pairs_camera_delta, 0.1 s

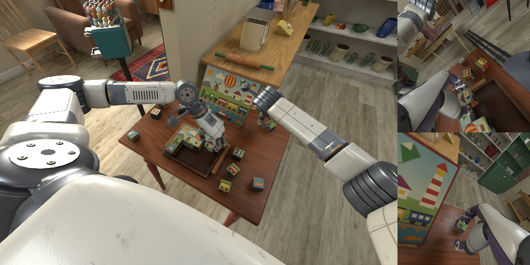R 283 -54 715, 0 55 84, 78 -52 34, 48, tips 15 15 124, 24 78 126, 6 78 125, -10 40 66, -21 39 60. L 43 45 633, 0 59 81, -86 -41 30, 33, tips 15 -23 124, 23 -71 126, 6 -71 125, -10 -42 56, -22 -41 51. Camera 629, 0 -59 -81

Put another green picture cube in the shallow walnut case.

R: position x=+37 y=-5 z=+14 rotation rx=-2.0 ry=+1.5 rz=+2.0 grip=+1 thumb thumb_x=+0 thumb_y=+0 thumb_z=+0 index index_x=+0 index_y=+0 index_z=+0 ring ring_x=+0 ring_y=+1 ring_z=-1 little little_x=+0 little_y=+0 little_z=+0 | L: position x=+1 y=+0 z=+0 rotation rx=+0.0 ry=+0.2 rz=-0.1 grip=-14 thumb thumb_x=+1 thumb_y=-14 thumb_z=-3 index index_x=+0 index_y=+8 index_z=-2 middle middle_x=+0 middle_y=+7 middle_z=-2 ring ring_x=+0 ring_y=+1 ring_z=+0 little little_x=+1 little_y=+1 little_z=+0
